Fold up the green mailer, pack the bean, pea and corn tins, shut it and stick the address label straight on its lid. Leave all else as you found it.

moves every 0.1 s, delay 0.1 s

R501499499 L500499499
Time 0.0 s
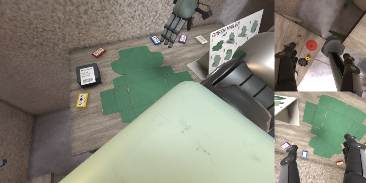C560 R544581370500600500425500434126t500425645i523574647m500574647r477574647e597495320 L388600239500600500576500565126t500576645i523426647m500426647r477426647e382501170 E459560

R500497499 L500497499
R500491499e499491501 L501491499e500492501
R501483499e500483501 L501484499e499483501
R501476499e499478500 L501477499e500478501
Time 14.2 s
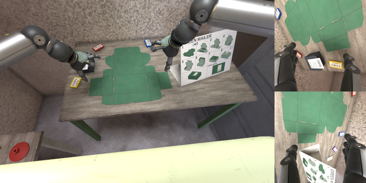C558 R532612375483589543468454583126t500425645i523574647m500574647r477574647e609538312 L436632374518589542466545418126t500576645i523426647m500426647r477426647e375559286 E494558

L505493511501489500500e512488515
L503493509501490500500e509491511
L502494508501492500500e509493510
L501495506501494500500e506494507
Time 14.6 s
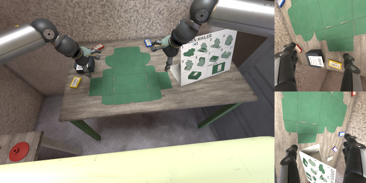C559 R532612375483589543468454583126t500425645i523574647m500574647r477574647e609538312 L438629379510589545481546413126t500576645i523426647m500426647r477426647e380554292 E494558

L501496503501496500500e506495506
L501497502
L500498500501499500500
L500499499
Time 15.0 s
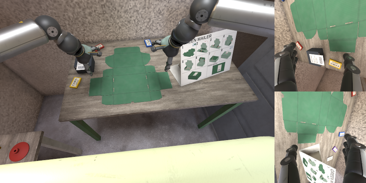C559 R532612375483589543468454583126t500425645i523574647m500574647r477574647e609538312 L438628382507588546486547413126t500576645i523426647m500426647r477426647e382551294 E494558

L500499499500500500500
hold
hold
hold
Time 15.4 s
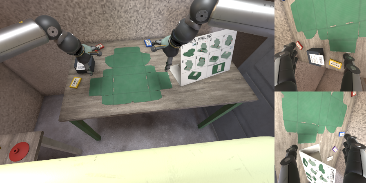C559 R532612375483589543468454583126t500425645i523574647m500574647r477574647e609538312 L438628382507588546487547413126t500576645i523426647m500426647r477426647e382551294 E494558

L501499498
L501498497
hold
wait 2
R501516516501500500500t500502500i500498500m500498500r500498500 L497518516t500498500i500502500m500502500r500502500
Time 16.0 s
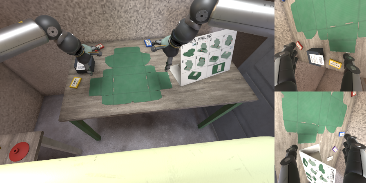C559 R532612375483589543468454583126t500425645i523574647m500574647r477574647e609538312 L438628381507588546487547413126t500576645i523426647m500426647r477426647e382551294 E494558

R502534533t500503502i500498501m500498501r500498501 L495536534t500494500i500506500m500506500r500506500
R503542541t500515505i500492503m500492503r500492503 L494544542t500491500i500509500m500509500r500509500
R503540541t500502500i500498500m500498500r500498500 L494542543t500495500i500505500m500505500r500505500
R503540539t500502498i500497499m500497499r500497499 L494542540501500501500t500494500i500506500m500505500r500505500e544520524
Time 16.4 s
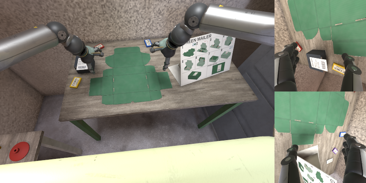C558 R533623387483588543468453582126t500428647i523571648m500571648r477571648e605544315 L437640394507589546487546412121t500571645i523432647m500432647r477432647e390558300 E494558

R503537536t500498497i500499498m500499498r500499498 L494537535t500493500i500504500m500504500r500504500e548517522
R503536536t500503498i500495499m500495499r500495499 L496521521t500492500i500504500m500504500r500504500e535511514
R502537538t500503499 L499506506t500499500i500504500m500504500r500504500
R502538538t500506500i500496500m500496500r500496500 Lt500500499i500504500m500504500r500504500
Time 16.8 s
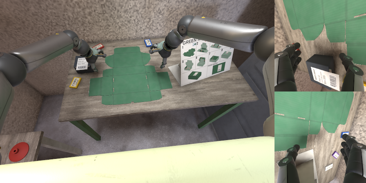C559 R534641404483589543468454583118t500431646i523567647m500567647r477567647e594553320 L435656408507589546487546412107t500563646i523438647m500438647r477438647e406564308 E494558

R501536536t500503500i500496500m500496500r500496500e448523511 Lt500500499
R501524524502500500500i500496500m500496500r500496500e460513508 Lt500498500
R500507510t500502500i500496500m500496500r500496500e480506504 Lt500499500
Ri500497500m500497500r500497500e493504501 Lt500491502i500505501m500505501r500505501
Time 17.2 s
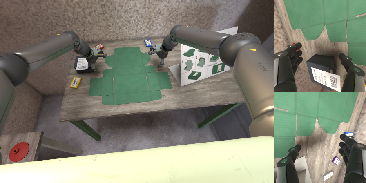C559 R535656419483588543468453582107t500436646i523561647m500561647r477561647e577562325 L435656409507588546487547413103t500562645i523441647m500441647r477441647e407564308 E494558

Rt500503500 Lt500498500i500501500m500501500r500501500
Rt500503500i500501500m500501500r500501500 Lt500495501i500502500m500502500r500502500
Rt500509501i500495501m500495501r500495501 L500500499t500502499i500498499m500499499r500499499
R499512499t500500499i500499500m500499500r500499500 L501512499m500499499r500499499
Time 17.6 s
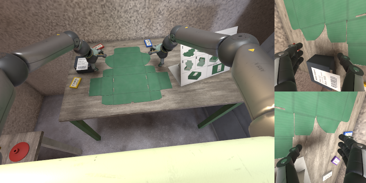C559 R535656420483588544468452582102t500439646i523559647m500559647r477559647e576562325 L435656409507588546487547413097t500558646i523444647m500443647r477443647e407565308 E494558

R498526498t500503500 L502526497t500502499
R499526498t500510500i500495500m500495500r500495500 L503528497m500499500r500499500
R500517499500500500500t500499499i500501499m500501499r500501499 L502519498
R500511498 L501512498
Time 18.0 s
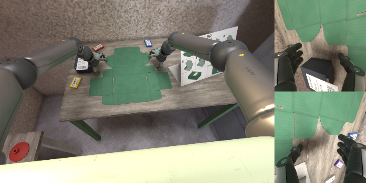C559 R535666420483588544468452582092t500445646i523555647m500555647r477555647e570569324 L436666408507588546487547413100t500560645i523442646m500442646r477442646e413571308 E494558

R500507497t500494499 L500508497
R498504495i500502500m500502500r500502500 L503505495
R496502492 L505502494
R494503490 L507502493
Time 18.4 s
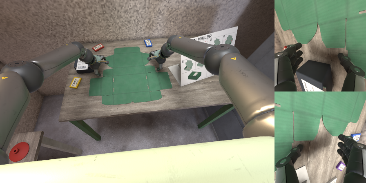C559 R534669420483588544468452582097t500443645i523558646m500558646r477558646e570571324 L437670408507588546487547413099t500559645i523442646m500442647r477442647e413573308 E494558

R493503489t500496500 L510502491
R498503482500500500500 L510502484
R504503474t500494500 L509502475t500503500e479499492
R508503468e532496494 L509502470t500505500
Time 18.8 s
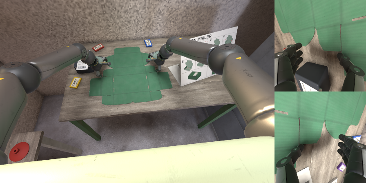C559 R533669414483588544468453582095t500445645i523558647m500558647r477558647e578569323 L440670403507588546487547413096t500556645i523442646m500442647r477442647e407572306 E494558

R509503467t500491499 L510501469
R509503468t500490498 L510502468t500507499
R509504468t500489498 L510502469t500507499
R509504468t500489498 L509503469t500508499
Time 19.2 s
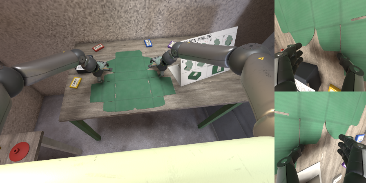C558 R536669404483588544468452582096t500445646i523558647m500558647r477558647e588567320 L443670392507588547486547413097t500557646i523442646m500442647r477442647e399572302 E494558

R509504467t500489498 L509503469
R509504468t500488498e520498490 L509503468e488501492
R509504468e520496490 L510503468t500508498
R509504468t500488498 L509504469t500509498
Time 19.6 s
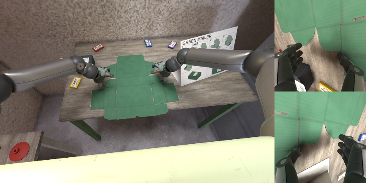C558 R539668390483588544468452582098t500442645i523558647m500558647r477558647e602565315 L447669378507588547486547413098t500558645i523442646m500442647r477442647e391572297 E494558

R509505467499500500500 L509504469
R509505467t500489498 L509504468
R509505468 L509504469t500509498
R506505477t500489498 L506504477t500510498
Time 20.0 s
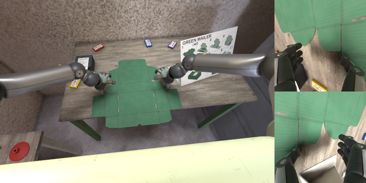C558 R542668379483588544468453582099t500441645i523558647m500558647r477558647e608565311 L450669368507588547486547413098t500558645i523442646m500442647r477442647e388572294 E494558

R503505489
Rt500489498
R501505496
R501504496t500488497 L500503497t500510499
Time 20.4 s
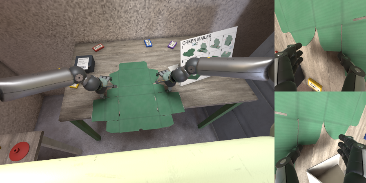C558 R544668374483588544468453582100t500441645i523558647m500558647r477558647e611565309 L451669363507588546486547413099t500559645i523442646m500442647r477442647e386573293 E494558

R501496493502497499500 L496495500501500497500e493495496
R500485490504493497500t500487497i500501500m500501500r500501500 L490485504501499493500t500511499i500499500m500499500r500499500e485491490
R492484482508485494500t500492498 L486486511503496483500t500505499e477495479
R480493471511476490500t500502501 L484494516504493473500t500497501e476504472
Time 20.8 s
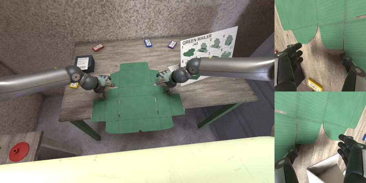C559 R544666372483588544463453580109t500432643i523558647m500558647r477558647e613563307 L449667363511588546489547412107t500567644i523442646m500442647r477442647e383571290 E494558

R475501465513472488500t500507502i500502500m500502500r500502500 L483502518504492468500t500495501i500498500m500498500r500498500e481513471
R473502465513471487500t500508502e497502502 L483503521505492467500t500495501e489518476
R475503465513471487500t500505502i500503500m500503500r500503500e494503504 L484505522505493467500t500498501i500497500m500497500r500497500e497523481
R475503465513470487500i500502500m500502500r500502500e495508502 L485505522505493466500t500499500i500499500m500498500r500498500e506528487
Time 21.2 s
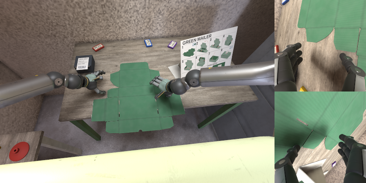C558 R532665357477581553424451543107t500435644i523560647m500560647r477560647e614563307 L443666374545571554525548416106t500564645i523440647m500440647r477440647e375578277 E494558

R476504466513470487500t500500501i500502500m500502500r500502500e499517495 L486505520505492467500t500501500i500497500m500497500r500497500e514533492
R475504464513470488500e500521493 L486505518505492468500i500498500m500498500r500498500e522537496
R475503464513470488500t500498500i500502500m500502500r500502500e500524491 L491504511504495478500
R475502466513471487500t500499500i500501500m500501500r500501500e499526490 L497501503502498492500
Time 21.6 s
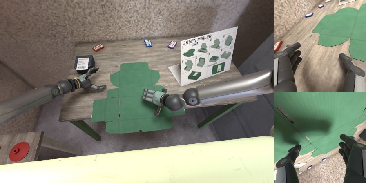C558 R521666341467576557407464495109t500436645i523562647m500562647r477562647e613571304 L438668383566540563554533423109t500564645i523437647m500437647r477437647e381591275 E494558

R475503465513470487500t500498500i500503500m500503500r500503500e496525491
R475503466513470488500t500498500e494522494
R483501477509480492500e494513498
R495500491504493497500
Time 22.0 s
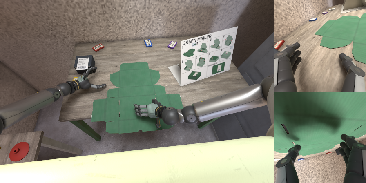C558 R510667328457572555414485452114t500434645i523565647m500565647r477565647e611580301 L437668383567537565556532424110t500565645i523437647m500437647r477437647e382591275 E494558

R500500498501498499500
hold
hold
R501509498500502500500
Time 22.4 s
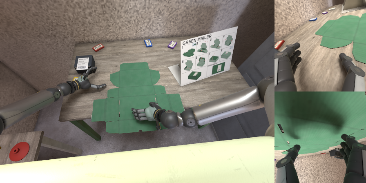C558 R509667327457572554415488449115t500433645i523565647m500565647r477565647e611580301 L437668383566537565556532424110t500565645i523437647m500437647r477437647e382592275 E494558

R500518498500503500500
R500518498
R500514498501500501500e497513494
R501510497504500501500e499519487
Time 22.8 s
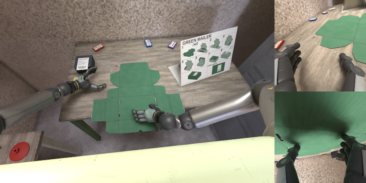C558 R509673327458572556414488451116t500432645i523565647m500565647r477565647e609586300 L437668384566537565556532424110t500565645i523437647m500437647r477437647e382592275 E494558

R502511496508500501500e498525483
R501511495510499501500t500502500e494528482
R501511495512499500500e490528484
R501511495512500499500
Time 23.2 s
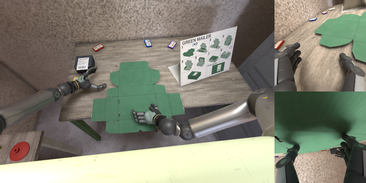C558 R509673327456562565414492450116t500432644i523566646m500565647r477565647e607595294 L437668384566537565556532424110t500565645i523437647m500437647r477437647e382592276 E494558

R500511496511500499500t500503501i500499501e488524486 L502500501
R501510497506499499500e493516489 L512500507500499500500
R501510498502500499500i500499501 L523500513500497500500
Rt500504502 L528501516500496500500
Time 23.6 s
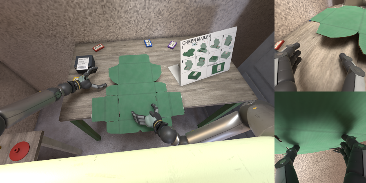C558 R510673327456552573414499449116t500431644i523566646m500565647r477565647e605601290 L441668386566537565557532424110t500565645i523437647m500437647r477437647e385593278 E494558

Rt500505502 L528501516500496500500
Ri500499501 L527501515500497500500
L524500513499497499500
R500510500494499498500t500505502i500498501e504496500 L514496506493496492500
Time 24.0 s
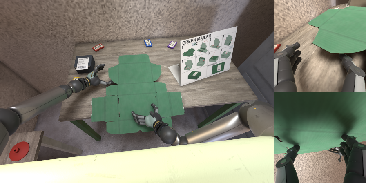C558 R509673326456552573414499450116t500432645i523566646m500565647r477565647e605601290 L453669393563537569561532427110t500565645i523437647m500437647r477437647e392597282 E494558

R500510501489499498500 L503492497487496486500
R500511501487500497500 L500487493487498488500
R501512502487500498500t500506502 L501484493490500492500
R501512502486499500500t500507502 L502488496494501495500e493491502
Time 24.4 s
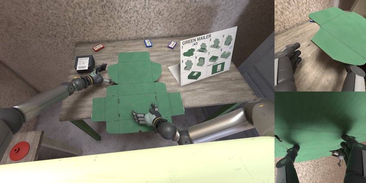C558 R509673327458561567414495450116t500431645i523565647m500565647r477565647e608597292 L455666392565538566567512427110t500565645i523437647m500437647r477437647e391596282 E494558

R502513501486499501500
R503513500t500508502
R503514499495499502500t500508502
Rt500508502
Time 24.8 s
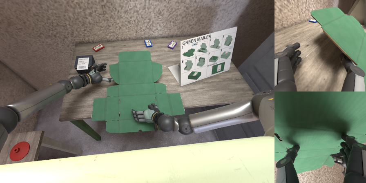C558 R509673328460571558413491452116t500432645i523566647m500565647r477565647e611591295 L455664391567539563567505426109t500564645i523437647m500437647r477437647e389594282 E494558

Rt500508502 Lt500501500
L502497499499501500500
Rt500508502i500497500 L507488492496508500500
Rt500509502 L512479484494516500500t500502500
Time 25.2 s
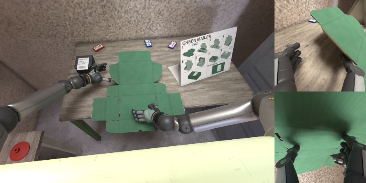C558 R509673328461571558413492452116t500432644i523567647m500565647r477565647e611591295 L456663391568539563566506425109t500564645i523437647m500437647r477437647e389593282 E494558

L517478479495523503500
R502513497t500509503i500496501 L522483477497527506500t500504499
L526491476501528509500t500506498
Ri500495502 L529497476505528511500t500507498
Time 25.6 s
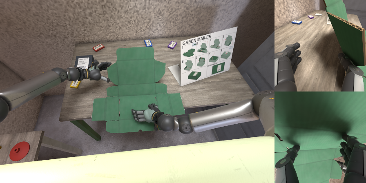C558 R510673328461571558413491452115t500432644i523567646m500565647r477565647e611591295 L462655382582545536539504408106t500561646i523437647m500437647r477437647e387583289 E494558

L529502475507527512500t500507498
L528505475508524513500t500507498e516478523
Rt500509502i500494502 L527509475510522513500
L526511475511521512500
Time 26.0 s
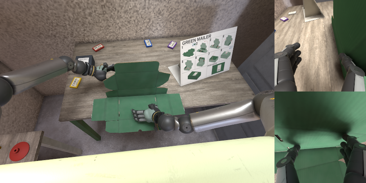C558 R509673328460571558413489452115t500433645i523567646m500565647r477565647e611591294 L475655369580559507494520402109t500564645i523437647m500437647r477437647e394571300 E494558

Ri500493503 L525510476512520510500
Ri500492503 L524507477513520509500
L517507479512516508500
L510508484509510506500
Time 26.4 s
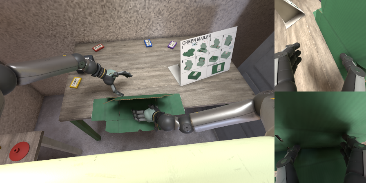C558 R509673328459571558413489452115t500433645i523567646m500565647r477565647e611591294 L484659360572569497464533412111t500566644i523437647m500437647r477437647e398567304 E494558

Ri500491502 L503506491504504503500t500502500
L499503498t500499500i500502500m500501500r500501500
Ri500490502 L493500508496495495500t500495501i500505500m500505500r500505500
L485496519493491491500t500496500
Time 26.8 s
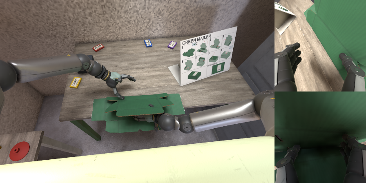C558 R509673328459571558413489452115t500433645i523567646m500565647r477565647e611591294 L486660356568574495454537419109t500564645i523437647m500437647r477437647e399565305 E494558

L477494522495491491500t500496501i500502500m500502500r500502500
Ri500489503 L473496519499493492500t500486501i500507501m500506501r500506501
L471499515501495494500t500476501i500512502m500512502r500512502
Rt500510503 L470501511501496496500t500476500i500513501m500513501r500513501e493502495
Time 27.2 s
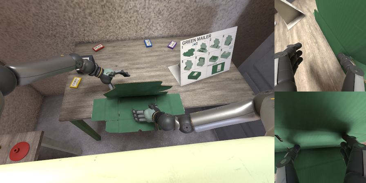C558 R509673328459571557413489452115t500433645i523567646m500565647r477565647e611591294 L478658364576565499468536412099t500558646i523442647m500441647r477441647e397569303 E494558

Ri500489503 L469501509502497497500t500509498i500496499m500497499r500497499e492500494
Ri500488503 L468502506503498498500t500520498e490501493
L467502504505499499500t500526497
L468501502507500500500t500520496
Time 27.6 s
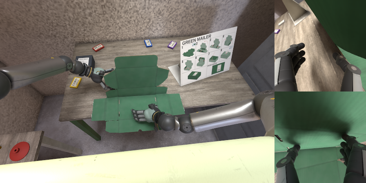C558 R509673328459571557413489452115t500432645i523567646m500565647r477565647e611590294 L463659369579561505474541412092t500554646i523445647m500445647r477445647e391569299 E494558

L468500501508500502500t500508498
Rt500511502i500488502 L469499497510502502500t500501499i500501500m500501500r500501500
L473500486517508498500t500495501
Ri500487502 L478503474523515494500t500492501i500502500m500502500r500502500
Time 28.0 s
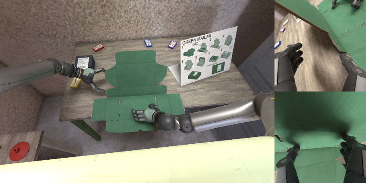C558 R509673328459571557413489452115t500432645i523566647m500565647r477565647e612590294 L450659369579561511472550418105t500565643i523442646m500443647r477443647e385568295 E494558

L480505469524518493500t500493501
Ri500487503 L480505468525519492500t500487502i500505501m500505501r500505501
Rt500512503i500487503 L480504469525519492500t500498501i500503500m500503500r500503500
L483504471525519493500t500497500i500504500m500504500r500504500
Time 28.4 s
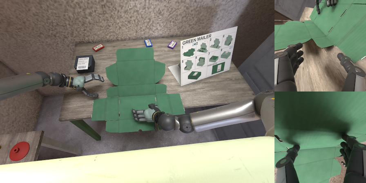C558 R509673328459571557413489452116t500432645i523566646m500565647r477565647e612590294 L441660357587548510463578450095t500557645i523444647m500445647r477445647e378571286 E494558

Ri500486503 L498503485524518499500
Rt500513503 L512504499524519505500t500497500i500502500m500502500r500502500
L526502513522518510500t500486500i500508500m500508500r500508500
L533502520522516513500t500499500i500502500m500502500r500502500
